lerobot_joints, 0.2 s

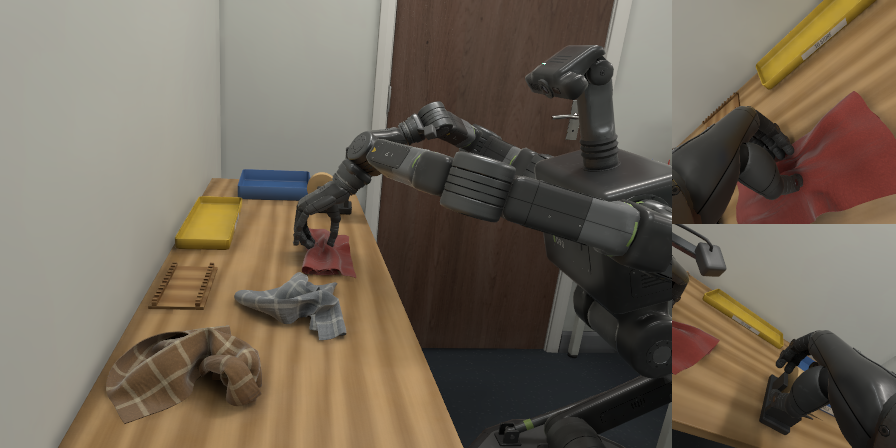R joints 131 84 -89 131 -122 69 -123, 527 -334 933, 42 -3 -91, 90 -7 42, 30, tips 15 24 124, 24 69 125, 6 70 125, -10 40 66, -21 39 59. L joints 122 -2 -98 68 72 -74 73, 647 -100 829, 0 0 -100, -100 2 0, 26, tips 16 -12 124, 21 -52 124, 4 -55 125, -12 -59 121, -28 -86 109. Torso joints 100. Base. Camera 710 984 1231, -9 -94 -32, -100 8 6
{"right_j1.pos": 131.4, "right_j2.pos": 83.5, "right_j3.pos": -89.5, "right_j4.pos": 131.4, "right_j5.pos": -122.2, "right_j6.pos": 68.6, "right_j7.pos": -122.7, "right_grip.pos": 32, "right_thumb_x.pos": 14.9, "right_thumb_y.pos": 24.1, "right_thumb_z.pos": 124.1, "right_index_x.pos": 23.8, "right_index_y.pos": 69.3, "right_index_z.pos": 125.1, "right_middle_x.pos": 6.2, "right_middle_y.pos": 69.6, "right_middle_z.pos": 125.0, "right_ring_x.pos": -9.9, "right_ring_y.pos": 40.0, "right_ring_z.pos": 65.9, "right_little_x.pos": -21.1, "right_little_y.pos": 39.1, "right_little_z.pos": 59.3, "left_j1.pos": 122.3, "left_j2.pos": -1.6, "left_j3.pos": -98.3, "left_j4.pos": 68.5, "left_j5.pos": 71.6, "left_j6.pos": -74.4, "left_j7.pos": 73.3, "left_grip.pos": 27, "left_thumb_x.pos": 15.6, "left_thumb_y.pos": -12.4, "left_thumb_z.pos": 124.4, "left_index_x.pos": 20.7, "left_index_y.pos": -52.4, "left_index_z.pos": 124.3, "left_middle_x.pos": 3.6, "left_middle_y.pos": -54.7, "left_middle_z.pos": 125.1, "left_ring_x.pos": -12.1, "left_ring_y.pos": -58.6, "left_ring_z.pos": 121.0, "left_little_x.pos": -27.8, "left_little_y.pos": -86.0, "left_little_z.pos": 109.1, "t1.pos": 99.6, "forward.pos": 0.0, "left.pos": 0.0, "turn_left.pos": 0.0}

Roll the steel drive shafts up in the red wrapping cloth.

{"right_j1.pos": 131.5, "right_j2.pos": 83.5, "right_j3.pos": -89.4, "right_j4.pos": 131.3, "right_j5.pos": -122.1, "right_j6.pos": 68.6, "right_j7.pos": -122.8, "right_grip.pos": 31, "right_thumb_x.pos": 14.6, "right_thumb_y.pos": 23.4, "right_thumb_z.pos": 124.3, "right_index_x.pos": 23.6, "right_index_y.pos": 69.8, "right_index_z.pos": 125.2, "right_middle_x.pos": 6.2, "right_middle_y.pos": 69.6, "right_middle_z.pos": 125.1, "right_ring_x.pos": -10.0, "right_ring_y.pos": 40.2, "right_ring_z.pos": 65.5, "right_little_x.pos": -20.8, "right_little_y.pos": 39.1, "right_little_z.pos": 59.3, "left_j1.pos": 122.0, "left_j2.pos": -1.6, "left_j3.pos": -98.7, "left_j4.pos": 68.8, "left_j5.pos": 71.2, "left_j6.pos": -74.2, "left_j7.pos": 73.8, "left_grip.pos": 3, "left_thumb_x.pos": 15.6, "left_thumb_y.pos": -27.9, "left_thumb_z.pos": 122.4, "left_index_x.pos": 20.2, "left_index_y.pos": -43.5, "left_index_z.pos": 122.3, "left_middle_x.pos": 4.7, "left_middle_y.pos": -45.7, "left_middle_z.pos": 123.1, "left_ring_x.pos": -12.1, "left_ring_y.pos": -59.0, "left_ring_z.pos": 121.4, "left_little_x.pos": -27.8, "left_little_y.pos": -85.3, "left_little_z.pos": 109.0, "t1.pos": 99.2, "forward.pos": 0.0, "left.pos": 0.2, "turn_left.pos": 0.0}
